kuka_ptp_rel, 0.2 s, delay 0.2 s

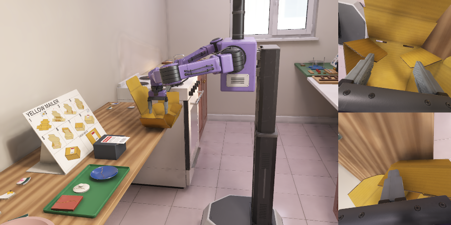R joints 97 70 65 121 -96 -48 -14, 505 -209 970, 44 34 -83, -90 17 -40, 0. L joints 82 30 83 97 -69 -96 7, 482 68 932, 1 -1 -100, 100 0 1, 82. Torso joints 824. Base. Camera 29 1652 1439, 23 -93 -30, -97 -23 -5

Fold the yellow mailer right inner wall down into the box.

R: PTP_REL {A1 0.32, A2 -2.24, A3 -0.01, A4 0.54, A5 -1.83, A6 -1.78, A7 4.21}
L: PTP_REL {A1 -0.12, A2 -0.12, A3 -0.12, A4 -0.03, A5 -0.28, A6 0.10, A7 -0.08}
L: GRIP(67.5)
